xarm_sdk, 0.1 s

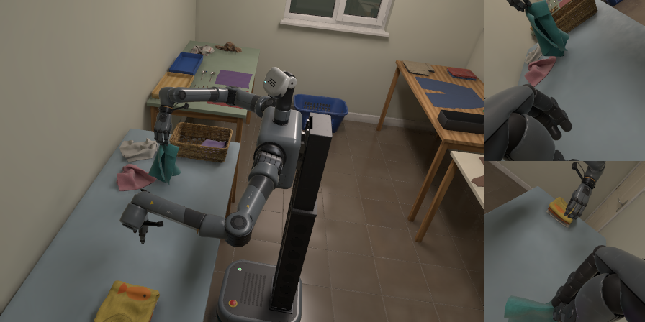R 564 -78 1091, -1 -1 -100, 4 100 -1, 0, tips 16 40 123, 24 51 125, 6 52 125, -13 47 121. L 503 404 973, 0 -1 -100, -30 95 -1, 35, tips 17 -21 123, 26 -73 124, 6 -73 124, -15 -73 121. Base. Camera 62 1423 2098, 7 -82 -57, -98 -15 9
right.set_servo_cartesian([564.4, -78.2, 1090.5, -179.5, -0.3, 177.9])
right.set_gripper_position(0)
right.move_thumb(16.0, 39.8, 123.3)
right.move_index(23.8, 50.8, 125.1)
right.move_middle(5.6, 52.3, 124.7)
right.move_ring(-12.6, 47.3, 121.2)
left.set_servo_cartesian([502.7, 403.7, 973.3, -179.6, 0.0, -162.4])
left.set_gripper_position(314)
left.move_thumb(16.9, -21.0, 123.2)
left.move_index(25.9, -73.2, 124.3)
left.move_middle(5.6, -72.8, 124.5)
left.move_ring(-14.9, -72.7, 121.1)
base.move(0.0, 0.0, 0.0)

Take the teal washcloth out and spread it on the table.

right.set_servo_cartesian([564.5, -77.9, 1090.6, -179.5, -0.4, 177.9])
right.move_thumb(21.1, 68.1, 109.5)
right.move_index(21.9, 31.9, 116.4)
right.move_middle(5.6, 42.8, 119.8)
right.move_ring(-12.2, 47.5, 121.3)
left.set_servo_cartesian([502.1, 402.9, 973.1, -179.6, -0.1, -162.4])
left.set_gripper_position(313)
left.move_thumb(16.8, -20.7, 123.2)
left.move_index(25.7, -73.4, 124.2)
left.move_middle(5.6, -72.5, 124.4)
left.move_ring(-14.8, -72.3, 120.8)
